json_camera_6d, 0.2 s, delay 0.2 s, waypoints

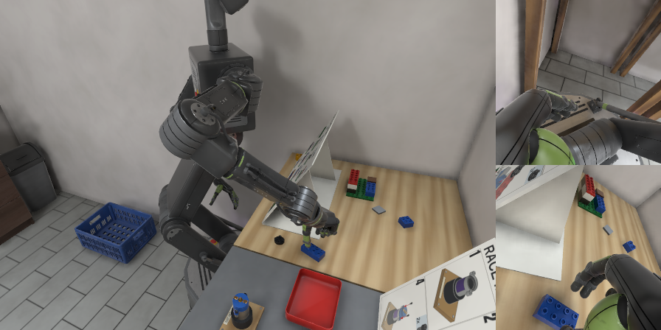R 189 206 831, 3 85 52, 72 -38 58, 43, tips 15 18 124, 24 76 125, 6 76 125, -10 40 67, -22 39 60. L -119 194 1425, -12 94 -32, -99 -15 -8, 96, tips 15 12 123, 21 -106 124, 4 -106 125, -12 -107 122, -28 -104 102. Base. Camera 1464, -4 -85 -53
{"right": {"position": [0.189, 0.206, 0.831], "rotation": [-0.693, -0.357, 0.627, 0.721, -0.383, 0.578], "gripper": 0.043, "thumb": [0.015, 0.018, 0.124], "index": [0.024, 0.076, 0.125], "middle": [0.006, 0.076, 0.125], "ring": [-0.010, 0.040, 0.067], "little": [-0.022, 0.039, 0.060]}, "left": {"position": [-0.119, 0.194, 1.425], "rotation": [0.124, -0.303, -0.945, -0.985, -0.151, -0.081], "gripper": 0.096, "thumb": [0.015, 0.012, 0.123], "index": [0.021, -0.106, 0.124], "middle": [0.004, -0.106, 0.125], "ring": [-0.012, -0.107, 0.122], "little": [-0.028, -0.104, 0.102]}, "base": [0.000, 0.000, 0.000]}

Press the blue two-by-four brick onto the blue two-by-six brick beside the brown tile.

{"right": {"position": [0.191, 0.228, 0.846], "rotation": [-0.693, -0.357, 0.627, 0.721, -0.383, 0.578], "gripper": 0.043, "thumb": [0.016, 0.018, 0.124], "index": [0.024, 0.075, 0.125], "middle": [0.006, 0.075, 0.125], "ring": [-0.010, 0.040, 0.065], "little": [-0.021, 0.040, 0.060]}, "left": {"position": [-0.119, 0.194, 1.424], "rotation": [0.124, -0.304, -0.944, -0.985, -0.152, -0.081], "gripper": 0.096, "thumb": [0.015, 0.012, 0.123], "index": [0.021, -0.106, 0.124], "middle": [0.004, -0.106, 0.125], "ring": [-0.013, -0.107, 0.122], "little": [-0.028, -0.104, 0.102]}, "base": [0.000, 0.000, 0.000]}
